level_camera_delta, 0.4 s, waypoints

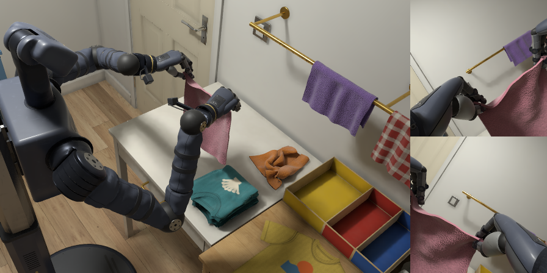R 118 883 1079, 34 75 57, 50 -65 56, 0, tips 15 39 125, 18 52 126, 3 48 126, -13 47 121, -28 49 109. L -5 884 1232, 62 75 21, -66 65 -38, 0, tips 16 -39 125, 25 -50 126, 4 -48 125, -12 -47 122, -28 -49 109. Base. Camera 2095, 4 69 72, 100 -6 0

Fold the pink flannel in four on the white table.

R445521556482500522501t503525489i501484494m501493496l500500500 L445521557482500522500t502475489i494515494m500504498l500500500 B500500500
